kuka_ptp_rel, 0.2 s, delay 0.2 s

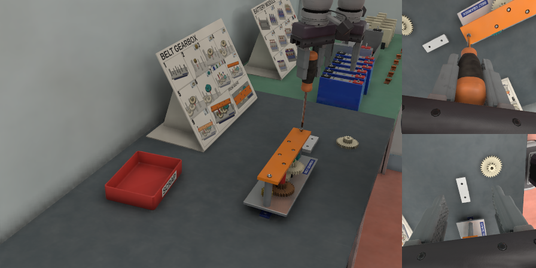R joints 17 9 29 117 0 24 -107, 346 -278 1081, 1 0 -100, -100 0 -1, 60. L joints -38 20 27 88 0 46 1, 383 -65 1119, -1 0 -100, 60 80 0, 30. Torso joints 852. Base. Camera 127 1055 1541, 38 -79 -47, -90 -45 2

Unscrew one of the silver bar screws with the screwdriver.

L: PTP_REL {A1 -0.09, A2 -0.26, A3 0.13, A4 0.20, A5 -0.15, A6 -0.43, A7 -24.79}
L: GRIP(20.7)
